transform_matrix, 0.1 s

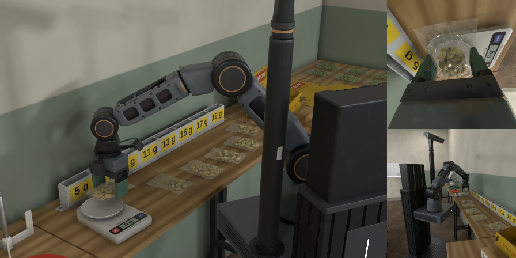R 222 492 76, 0 -1 -100, -84 -54 0, 70. Base. Camera -973 732 758, 85 -34 -39, -37 -93 0
matrix: 0.539 -0.842 0.001 0.222 -0.842 -0.539 -0.005 0.492 0.005 0.002 -1.000 0.076; gripper: 0.070
base: 0.000 0.000 0.000

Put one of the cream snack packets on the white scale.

matrix: 0.539 -0.843 0.001 0.223 -0.843 -0.539 -0.006 0.495 0.005 0.002 -1.000 0.060
